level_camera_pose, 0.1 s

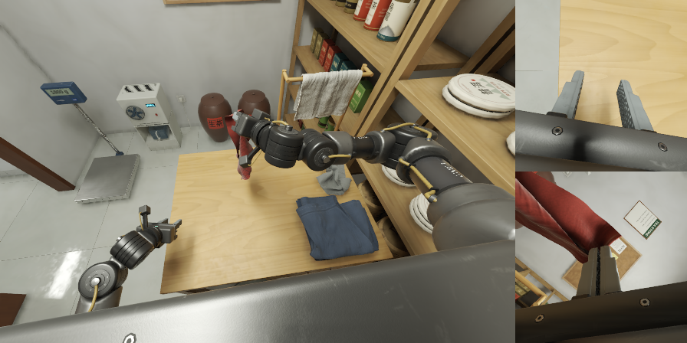R -56 354 448, -54 26 80, -74 -59 -31, 2. L -317 679 255, 4 77 64, 100 0 -7, 41. Base. Head -9 54. Camera 1625, 0 81 58, 100 0 0
R486588362446526580426441469002 L421670314504577564600500493041 B500500500 E500500

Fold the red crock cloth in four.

R485589362446526580428437472000 E499500
